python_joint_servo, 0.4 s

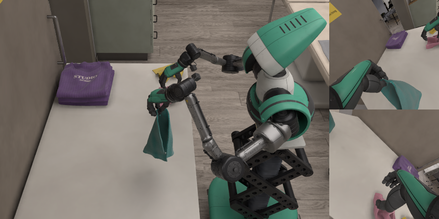R joints 28 45 -10 128 44 -93 25, 471 -233 972, 1 0 -100, 99 17 1, 50, tips 15 14 124, 20 79 125, 4 79 126, -13 80 122, -28 82 109. L joints 75 38 -24 102 72 -101 6, 520 176 1178, 7 -6 -100, -79 61 -9, 0, tips 9 -45 123, 20 -55 125, 0 -57 128, -13 -50 122, -27 -50 109. Torso joints 250. Base. Camera 498 1239 2139, 0 -74 -67, -100 -1 1
right.servo_j([0.482, 0.787, -0.167, 2.228, 0.768, -1.619, 0.428])
right.gripper.move(0.050)
right.move_thumb(0.015, 0.014, 0.124)
right.move_index(0.020, 0.079, 0.125)
right.move_middle(0.004, 0.079, 0.126)
right.move_ring(-0.013, 0.080, 0.122)
right.move_little(-0.028, 0.082, 0.109)
left.servo_j([1.313, 0.671, -0.427, 1.779, 1.249, -1.759, 0.112])
left.gripper.move(0.000)
left.move_thumb(0.009, -0.045, 0.123)
left.move_index(0.020, -0.055, 0.125)
left.move_middle(0.000, -0.057, 0.128)
left.move_ring(-0.013, -0.050, 0.122)
left.move_little(-0.027, -0.050, 0.109)
torso.move(0.250)
base.move(0.000, 0.000, 0.000)

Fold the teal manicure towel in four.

right.servo_j([0.481, 0.787, -0.166, 2.231, 0.768, -1.620, 0.429])
right.move_index(0.021, 0.079, 0.125)
right.move_ring(-0.013, 0.079, 0.121)
left.servo_j([1.283, 0.776, -0.411, 1.895, 1.282, -1.759, 0.227])
left.move_thumb(0.020, -0.082, 0.100)
left.move_index(0.020, -0.035, 0.115)
left.move_middle(0.005, -0.038, 0.119)
left.move_ring(-0.012, -0.048, 0.121)
